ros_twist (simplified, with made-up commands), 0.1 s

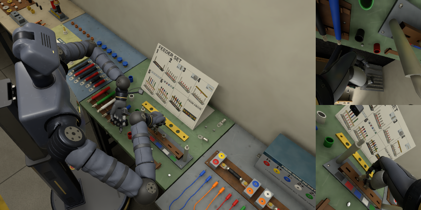R 454 -76 893, 15 -13 -98, 82 57 4, 5, tips 15 32 124, 16 60 126, 6 44 67, -10 42 60, -22 40 54. L 290 -26 908, -23 -97 -8, 35 -16 92, 19, tips 15 -23 124, 16 -71 125, 6 -43 74, -10 -40 66, -21 -39 60. Base. Camera 204 -744 2027, 21 56 -80, 93 -36 0

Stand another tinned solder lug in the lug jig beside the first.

right_twist: {linear: {x: 0.000, y: 0.000, z: 0.000}, angular: {x: 0.00, y: 0.00, z: 0.00}}
right_gripper: {position: 0.000}
right_thumb: {thumb_x: 0.000, thumb_y: 0.000, thumb_z: 0.000}
right_index: {index_x: 0.000, index_y: 0.000, index_z: 0.000}
right_middle: {middle_x: 0.000, middle_y: 0.000, middle_z: 0.000}
right_ring: {ring_x: 0.000, ring_y: 0.000, ring_z: 0.000}
right_little: {little_x: 0.000, little_y: 0.000, little_z: 0.000}
left_twist: {linear: {x: 0.000, y: 0.000, z: 0.000}, angular: {x: 0.00, y: 0.00, z: 0.00}}
left_gripper: {position: 0.019}
left_thumb: {thumb_x: 0.000, thumb_y: 0.000, thumb_z: 0.000}
left_index: {index_x: 0.000, index_y: 0.000, index_z: 0.000}
left_middle: {middle_x: 0.000, middle_y: 0.000, middle_z: 0.000}
left_ring: {ring_x: 0.000, ring_y: 0.000, ring_z: 0.000}
left_little: {little_x: 0.000, little_y: 0.000, little_z: 0.000}
cmd_vel: {linear: {x: 0.000, y: 0.000}, angular: {z: 0.00}}
